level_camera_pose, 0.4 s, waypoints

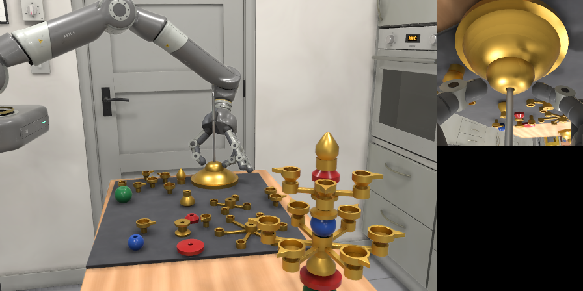R -21 371 1214, -16 88 -45, 95 0 -32, 53, tips 0 -40 163, 30 108 170, 0 37 165, -30 100 174. Base. Camera 438, 0 25 97, 100 2 0
R495593554484588455595500468053t500500500i500500500m500500500r500500500 B500500500

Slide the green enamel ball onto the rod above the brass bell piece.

R495590554484588455595500468055i500509493r500522484
